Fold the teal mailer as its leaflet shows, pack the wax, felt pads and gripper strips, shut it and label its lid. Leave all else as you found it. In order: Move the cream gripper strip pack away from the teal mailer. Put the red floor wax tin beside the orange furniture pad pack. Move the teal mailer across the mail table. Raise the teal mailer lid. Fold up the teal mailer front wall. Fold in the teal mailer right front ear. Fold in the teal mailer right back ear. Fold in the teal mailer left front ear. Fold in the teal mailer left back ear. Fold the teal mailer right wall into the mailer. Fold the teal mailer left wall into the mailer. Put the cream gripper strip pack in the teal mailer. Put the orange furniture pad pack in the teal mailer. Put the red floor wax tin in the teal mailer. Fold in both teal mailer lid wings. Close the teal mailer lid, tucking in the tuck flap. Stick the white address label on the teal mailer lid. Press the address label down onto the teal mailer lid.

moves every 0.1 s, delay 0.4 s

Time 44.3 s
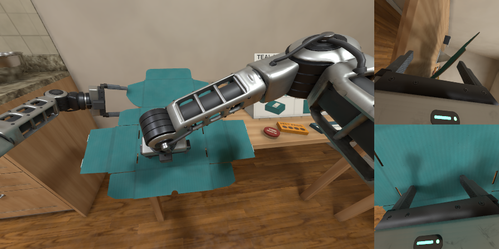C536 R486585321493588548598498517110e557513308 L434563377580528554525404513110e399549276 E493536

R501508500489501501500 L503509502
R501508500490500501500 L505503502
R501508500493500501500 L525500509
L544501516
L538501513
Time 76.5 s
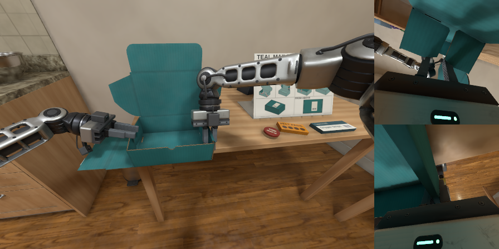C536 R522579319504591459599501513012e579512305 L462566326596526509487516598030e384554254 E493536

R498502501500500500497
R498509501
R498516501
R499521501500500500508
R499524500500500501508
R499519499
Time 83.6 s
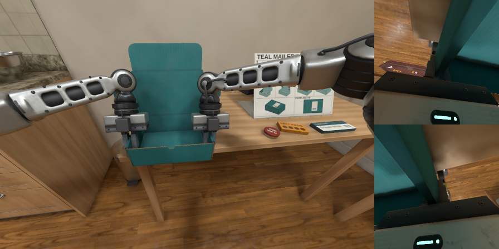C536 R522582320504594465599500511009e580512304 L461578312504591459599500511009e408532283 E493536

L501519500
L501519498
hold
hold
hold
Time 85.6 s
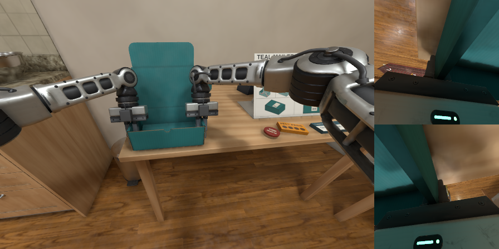C536 R516581337505592461599500513033e565518309 L456581328505592461599500514033e415531288 E493536

R503454508521502502503 L498452508523501501500
R518470506512515500500 L494461510521510496500
R536486504502528499503 L490471511518520490500
R545495504497535498500 L487477512517525488500
R545496504496536498500 L487477511517525487500
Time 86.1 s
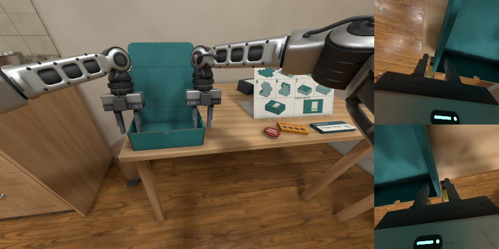C536 R516564339502599485599500514043e573503302 L455565331502599486599500514040e408519282 E493536

R544495503496536498500e525498487 L488476510517525487500
R543496503496535499505e524499487 L488476510517526487500
R542496503495535500500e524501487 L488475510517526488500
R542496504495535501500 L488474509517525488500
R542497504496536502500e527511487 L488474509518525487500
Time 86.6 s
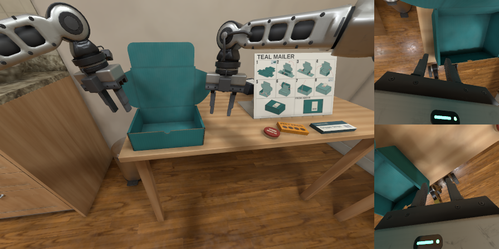C536 R536557342498599488592497460046e588500295 L449549336522596516595483473040e396520272 E493536

R541498504497536502505e527512486 L488475508518526487500
R540498505498535502500 L488474508518526487500
R539498505498535503500 L488473507517525488500
R538498505499535504500 L488475506517524488500
R538499506499536504505e523516484 L490477505516522489500
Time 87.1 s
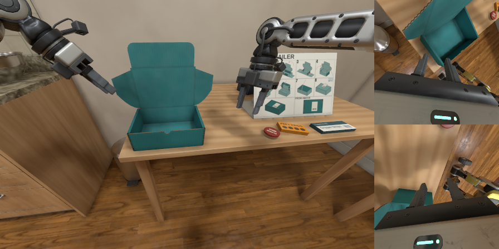C536 R559555344487598485548493412056e602503288 L443535341554580527566480428040e391525267 E493536

R537499507500536504500e522517484 L494486502510514493500
R537500507500536504503 L498495501
R536498506501535504500
R536499506501535503500e516514482
R536500507502535502500
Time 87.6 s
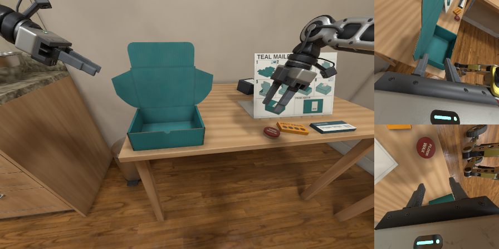C536 R577554347474596494491491401061e612508281 L437522344578560520529495404040e394526271 E493536

R536501507503535502505
R534500508504536501500
R535501508504536501500
R534501507505536501500
R534502506505536500505
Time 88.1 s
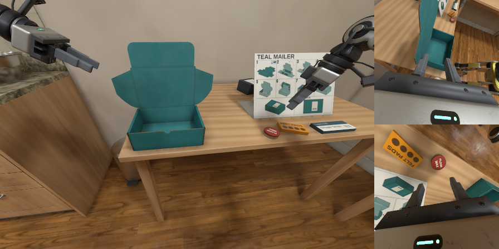C536 R599553351471594517427490432069e623516270 L436521344580557519525497403040e395526272 E493536

R534502506504535500500
R534501505503535500503
R534501505503536498500
R533502504503537497500
R532502504503536497500
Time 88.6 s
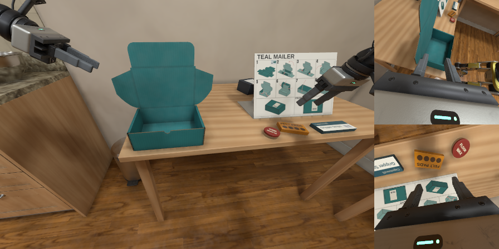C536 R618554355489591539401492491074e627521263 L436521344580558519525497403040e395526272 E493536

R532501503502536496505
R530501502501535496500
R528502501501534496500
R528502501500533495500
R528501500499533495504
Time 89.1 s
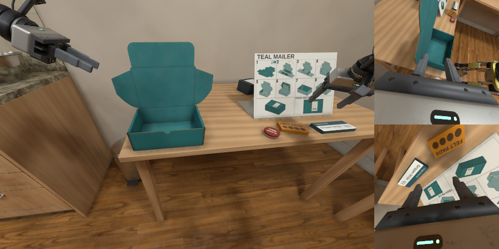C536 R634555357517589543413493548077e627521263 L436521344580558519525497403040e395526272 E493536

R525501500499532496500
R521501500499529497500
R513501500500519498500
R505500500500508499500
R502500499500502500500
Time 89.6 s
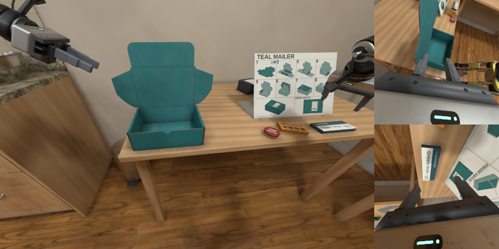C536 R650556358546586523458499591086e620516274 L436521344580558519525497403040e395526272 E493536

hold
hold
hold
hold
R500499499 L501499499
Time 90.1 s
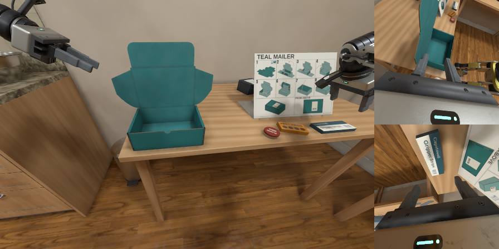C536 R656556358552585507486500599086e613516283 L436521344580558519525497403040e395526272 E493536

hold
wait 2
R501522500e505512499
R502543500e508521499
R506551501
R508544502
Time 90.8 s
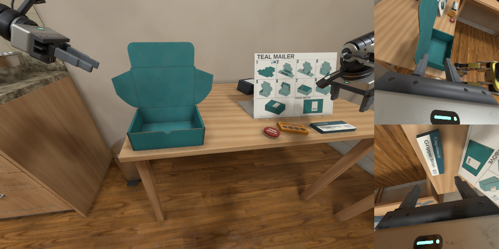C536 R656556358552585507486500599086e614515283 L436521344580558519525497403040e395526272 E493536

R513537501
R517530501
R513519501
R506509501
hold
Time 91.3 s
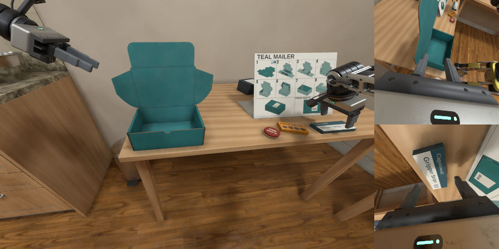C536 R659578358553585507486500599086e615526284 L436521344580558519525497403040e395526272 E493536

hold
R500500501500500500469
hold
hold
hold
